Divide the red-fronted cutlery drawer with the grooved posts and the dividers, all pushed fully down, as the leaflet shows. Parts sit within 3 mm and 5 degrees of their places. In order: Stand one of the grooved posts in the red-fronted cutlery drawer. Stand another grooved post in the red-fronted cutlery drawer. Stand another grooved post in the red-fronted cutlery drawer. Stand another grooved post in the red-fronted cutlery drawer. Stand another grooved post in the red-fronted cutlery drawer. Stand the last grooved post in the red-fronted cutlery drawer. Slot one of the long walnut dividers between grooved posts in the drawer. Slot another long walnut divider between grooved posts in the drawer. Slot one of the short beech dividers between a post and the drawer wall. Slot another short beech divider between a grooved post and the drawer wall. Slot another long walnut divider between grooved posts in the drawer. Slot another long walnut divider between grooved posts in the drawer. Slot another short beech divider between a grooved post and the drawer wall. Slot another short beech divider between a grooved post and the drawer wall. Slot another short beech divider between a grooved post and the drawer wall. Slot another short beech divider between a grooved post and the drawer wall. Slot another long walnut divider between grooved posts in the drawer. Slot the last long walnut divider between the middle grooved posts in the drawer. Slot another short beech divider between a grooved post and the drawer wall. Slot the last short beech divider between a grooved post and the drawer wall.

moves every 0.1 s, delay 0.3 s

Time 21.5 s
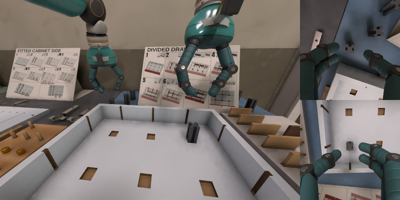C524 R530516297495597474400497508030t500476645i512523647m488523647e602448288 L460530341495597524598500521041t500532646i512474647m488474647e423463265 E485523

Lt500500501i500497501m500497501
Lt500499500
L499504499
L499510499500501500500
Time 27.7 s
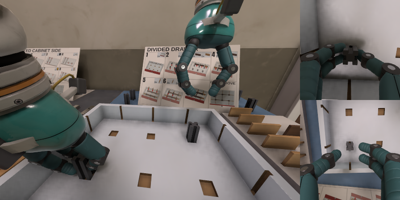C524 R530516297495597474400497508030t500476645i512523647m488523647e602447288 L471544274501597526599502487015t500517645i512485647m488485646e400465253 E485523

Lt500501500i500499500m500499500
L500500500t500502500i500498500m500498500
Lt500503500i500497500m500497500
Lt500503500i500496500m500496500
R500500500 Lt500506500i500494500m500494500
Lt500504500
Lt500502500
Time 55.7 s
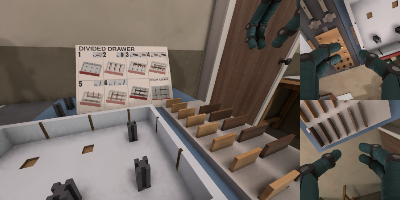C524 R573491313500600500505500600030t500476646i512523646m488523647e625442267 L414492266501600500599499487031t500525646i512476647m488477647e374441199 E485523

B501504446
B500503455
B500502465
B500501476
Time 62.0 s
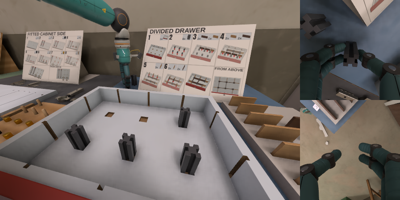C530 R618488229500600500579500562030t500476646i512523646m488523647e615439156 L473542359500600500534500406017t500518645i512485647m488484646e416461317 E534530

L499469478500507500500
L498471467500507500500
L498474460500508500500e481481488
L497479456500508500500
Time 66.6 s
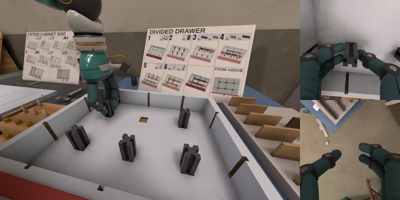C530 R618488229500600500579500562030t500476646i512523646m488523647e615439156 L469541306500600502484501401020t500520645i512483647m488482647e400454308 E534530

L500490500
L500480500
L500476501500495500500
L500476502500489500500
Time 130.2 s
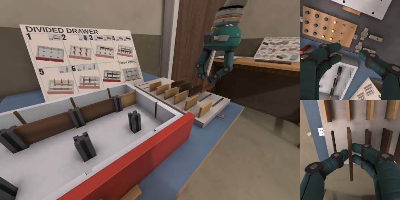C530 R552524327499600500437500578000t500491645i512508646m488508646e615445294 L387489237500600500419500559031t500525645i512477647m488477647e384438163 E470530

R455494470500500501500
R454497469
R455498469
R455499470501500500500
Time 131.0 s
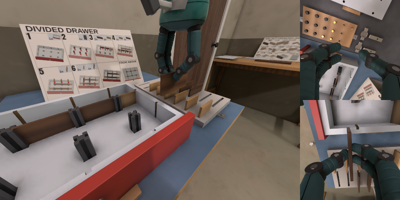C530 R516516304499600502437498578000t500492645i512508646m488508646e588441309 L387489237500600500419500559031t500525645i512477647m488477647e384438163 E470530

R455500469501500501500
R455501470
R455499470
R456501470500500501500
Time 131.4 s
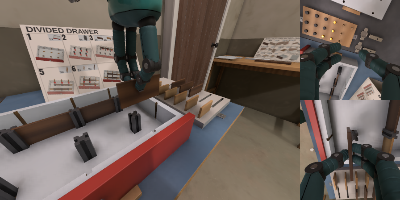C530 R493515289498600502437497578000t500492645i512508646m488508646e565439313 L386489237500600500419500559031t500525645i512477647m488477647e384438163 E470530

R456503470e449501485
R458506472501500501500e452501483
R465510476e460505484
R474513482
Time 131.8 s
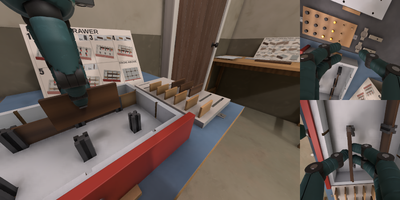C530 R473516275498600503437496578000t500492645i512508646m488508646e540440311 L387489237500600500419500559031t500525645i512477647m488477647e384438163 E470530

R484512489501500502500
R493513495
R497508498
R499502500
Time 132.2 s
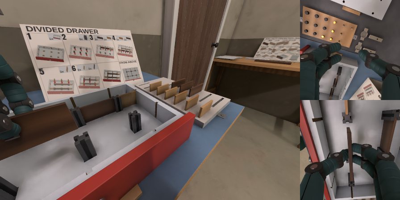C530 R459520266497600504438495578000t500492645i512508646m488508646e522442304 L386489237500600500419500559031t500525645i512477647m488477647e384438163 E470530

hold
hold
hold
R501502500
R502504500
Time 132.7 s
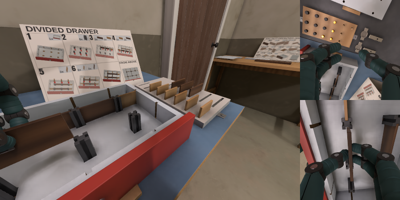C530 R458523265496600505438494578000t500492645i512508646m488508646e519444303 L386489237500600500419500559031t500525645i512477647m488477647e384438163 E470530

R502504500499501500500
R501503500
R500502500
R500502500
R500502500
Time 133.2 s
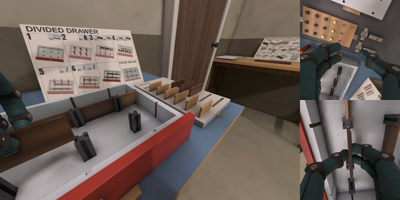C530 R459524265496600504438494578000t500492645i512508646m488508646e519445303 L386489237500600500419500559031t500525645i512477647m488477647e384438163 E470530

R500502500
hold
hold
hold
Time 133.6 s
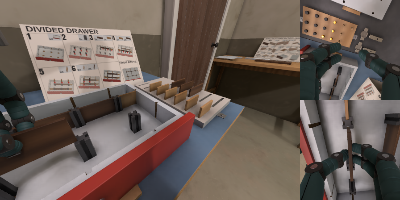C530 R459525265496600504438495579000t500492645i512508646m488508646e519446303 L386489237500600500419500559031t500525645i512477647m488477647e384438163 E470530

R500507500
R500515500
R500519500
R500519499
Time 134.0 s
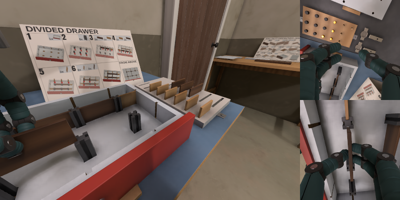C530 R459525265496600504438495579000t500492645i512508646m488508646e519446303 L386489237500600500419500559031t500525645i512477647m488477647e384438163 E470530

R500517499t500520489
R500514500
R500510500
R500506500
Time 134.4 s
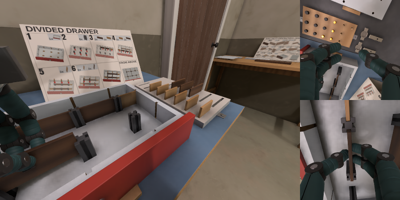C530 R459534265496600504438495579000t500492645i512508646m488508646e518450304 L386489237500600500419500559031t500525645i512477647m488477647e384438163 E470530

hold
R500502500
hold
hold
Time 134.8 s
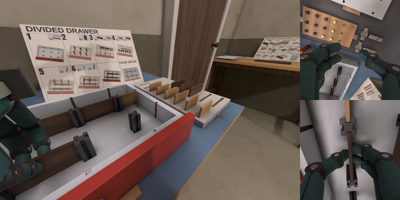C530 R459537265496600504438495579000t500492645i512508646m488508646e517453304 L387489237500600500419500559031t500525645i512477647m488477647e384438163 E470530

R500501500t500515493i500486494m500486494
R500500500t500505498i500495498m500495498
Rt500499500i500501500m500501500
Rt500498500i500502500m500502500
Rt500497500i500503500m500503500
Rt500497500i500504500m500504500
hold
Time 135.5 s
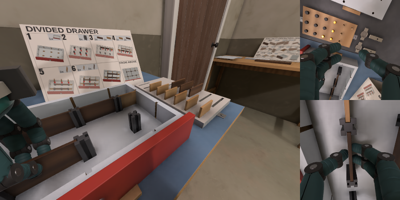C530 R459537265496600504438495579003t500490645i512510647m488510647e517453304 L387489237500600500419500559031t500525645i512477647m488477647e384438163 E470530

Rt500498500m500503500
R500494500t500498500i500502500e501492499
R501484500t500498500
R506479504
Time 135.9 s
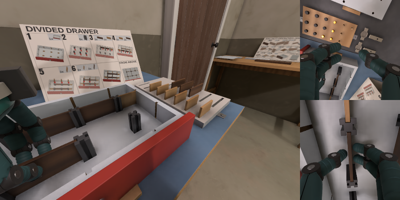C530 R459537265496600504438495579010t500486645i512513647m488514647e517453304 L387489237500600500419500559031t500525645i512477647m488477647e384438163 E470530

R514480511t500499500
R524483521t500498500i500501500m500501500
R533488528499499499500
R538492532
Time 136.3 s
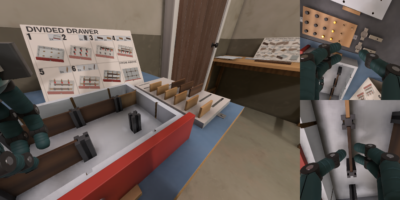C530 R461531267496600504438494579013t500485645i512515647m488515647e519449304 L386489237500600500419500559031t500525645i512477647m488477647e384438163 E470530

R540495534e550494515
R541497534e550494511
R540498533499500499500e551496508
R540499533e551498504
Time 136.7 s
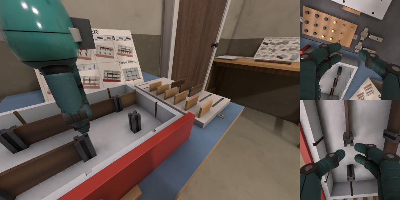C530 R475526279496600503438495578015t500483645i512516647m488516647e536445311 L386489237500600500419500559031t500525645i512477647m488477647e384438163 E470530

R540499534
R541499534500500499500
R541499533
R540499533500500499500
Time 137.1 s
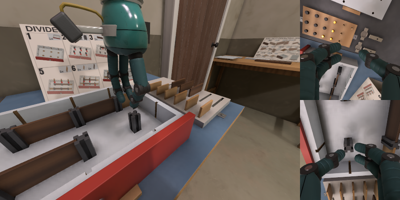C530 R493525293496600502438496578016t500483645i512516647m488516647e559443315 L387489237500600500419500559031t500525645i512477647m488477647e384439162 E470530

R540499533
R540499534499500499500e537499487
R540499534e534496485
R540499534500500499500e531499485
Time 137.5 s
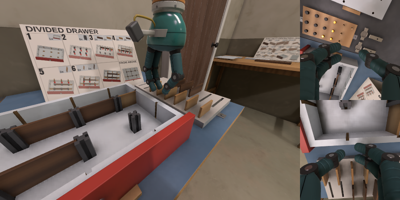C530 R511524308497600502437497578016t500483645i512516647m488516647e581444312 L386489237500600500419500559031t500525645i512477647m488477647e384438163 E470530

R540500533
R539503532500500499500
R538505532
R533508528500500499500
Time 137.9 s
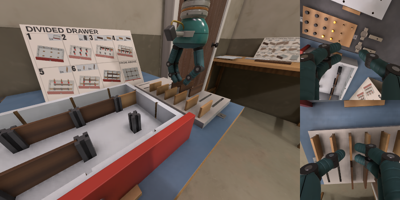C530 R527524321498600501437498578016t500483645i512516647m488516647e597443306 L387489237500600500419500559031t500525645i512477647m488477647e384438162 E470530

R526511522
R518513515500500499500
R510513508
R503509503500500499500
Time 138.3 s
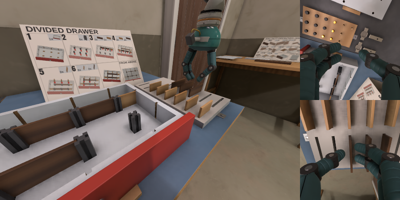C530 R545527335499600500437499578016t500483645i512516647m488516647e606445301 L387489237500600500419500559031t500525645i512477647m488477647e384439163 E470530

hold
hold
R500500500
hold
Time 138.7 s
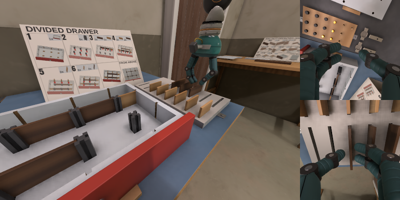C530 R549531339500600500437500578016t500483645i512516647m488516647e607447301 L387489237500600500419500559031t500525645i512477647m488477647e384438163 E470530

R500501500
R500505500
R500509500499500500500
R500514500
R500515500t500504500i500495500m500495500
R500512500
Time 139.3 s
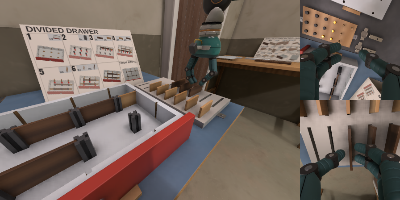C530 R549532339500600500437500578016t500483645i512516647m488516647e607448301 L386489237500600500419500559031t500525645i512477647m488477647e384438163 E470530

R500507500t500504500i500495500m500495500e498498501
R500503500t500504500i500495500m500494500
Rt500504500i500495500m500495500
Rt500504500i500495500m500494500
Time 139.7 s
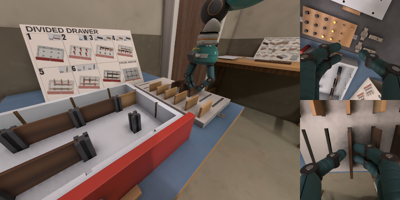C530 R549538339500600499437501578010t500485645i512513647m488513647e605450303 L387489237500600500419500559031t500525645i512477647m488477647e384438163 E470530

Rt500501499i500499499m500498499
R500498500t500510495i500493496m500492496
R500490500t500518490i500486493m500486492
R499479499t500522488i500483492m500482491
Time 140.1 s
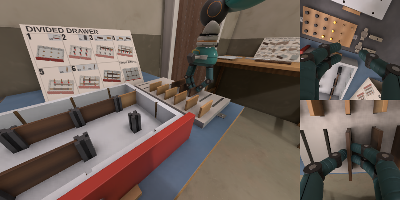C530 R549539339500600499437501578003t500488646i512509647m488508648e605449303 L387489237500600500419500559031t500525645i512477647m488477647e384438163 E470530

R495468495
R489463490501500501500
R478466483
R469473476
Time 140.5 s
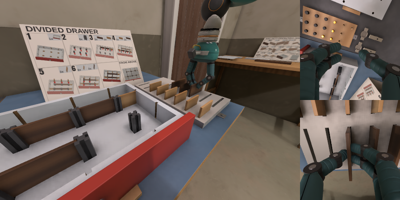C530 R548534339500600499437501578000t500490644i512507646m488507646e606447302 L387489237500600500419500559031t500525645i512477647m488477647e384438163 E470530

R463481471500500500500
R461488468e479493511
R460493466e473492513
R459496466501500501500
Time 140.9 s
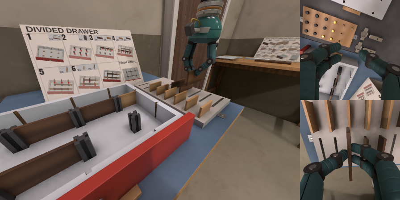C530 R540520331499600501437499578000t500490644i512507646m488507646e605443301 L387489237500600500419500559031t500525645i512477647m488477647e384439163 E470530

R459498466
R459499467
R460500467500500501500
R459499466e456495510
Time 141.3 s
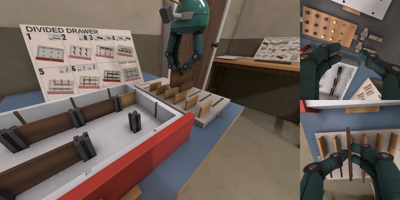C530 R522516317499600502437498578000t500490644i512507646m488507646e594441306 L386489237500600500419500559031t500525645i512477647m488477647e384439163 E470530

R459500466e452493507
R460502466501500501500
R461504468
R464506470
